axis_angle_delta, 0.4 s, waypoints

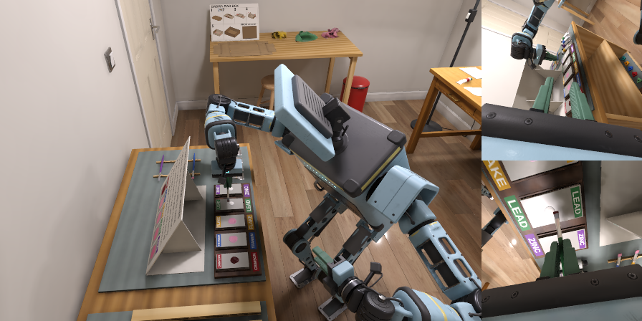R 431 -240 111, -9 -17 -98, 87 -49 0, 8. L 416 231 192, -13 -97 -21, -12 22 -97, 28. Base. Camera 887 565 972, -42 -65 -63, -83 55 -1

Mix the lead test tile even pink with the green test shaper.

right position: -0.7 0.3 -1.2; rotation: 0.05 0.67 -0.74 0.1; gripper: 0.5
left position: 0.0 0.0 0.0
